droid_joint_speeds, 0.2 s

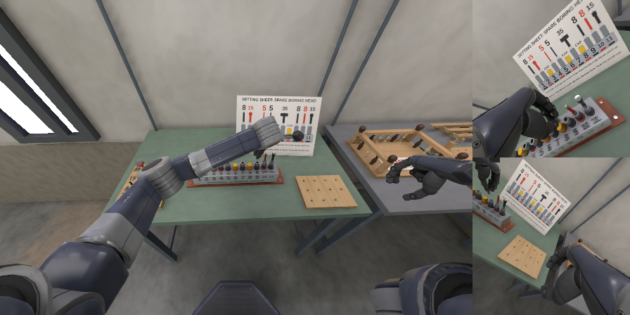R joints 101 71 -51 111 83 -95 1, 348 -444 257, 0 1 -100, 100 0 0, 36, tips 15 21 125, 24 72 126, 7 72 125, -10 40 66, -21 40 59. L joints -6 73 -66 73 27 -93 67, 564 -91 170, 6 1 -100, -100 -4 -6, 1, tips 15 -38 124, 23 -54 125, 6 -53 125, -10 -43 58, -21 -41 53. Torso joints 613. Base. Head 0 46. Camera 114 -4 615, 70 0 -72, 0 -100 0

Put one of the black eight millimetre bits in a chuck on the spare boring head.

[0.00, 0.00, 0.00, 0.00, 0.00, 0.00, 0.00, 0.63, 0.000, 0.000, 0.000, 0.000, 0.000, 0.000, 0.000, 0.000, 0.000, 0.000, 0.000, 0.000, 0.000, 0.000, 0.000, -0.05, 0.00, 0.00, -0.06, -0.01, 0.02, 0.01, 1.00, -0.001, 0.010, 0.005, 0.005, -0.007, 0.003, 0.000, 0.000, 0.000, 0.000, 0.000, 0.000, 0.000, 0.000, 0.000, 0.000, 0.000, 0.000, 0.00, 0.00, 0.00]
